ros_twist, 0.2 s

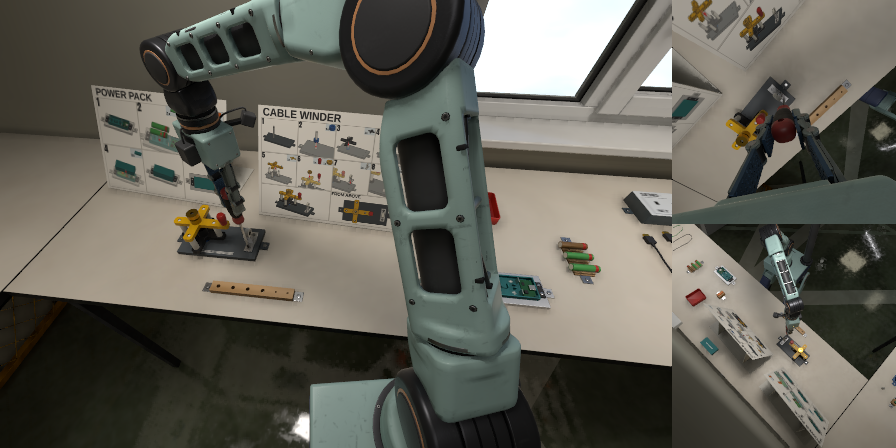R 450 329 989, -1 0 -100, -68 -73 1, 30. Base. Camera -3 130 1427, 65 -4 -76, -6 -100 0

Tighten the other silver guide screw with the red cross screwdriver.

twist: {linear: {x: 0.000, y: -0.001, z: -0.009}, angular: {x: 0.02, y: 0.01, z: -1.25}}
gripper: {position: 0.002}
cmd_vel: {linear: {x: 0.000, y: 0.000}, angular: {z: 0.00}}
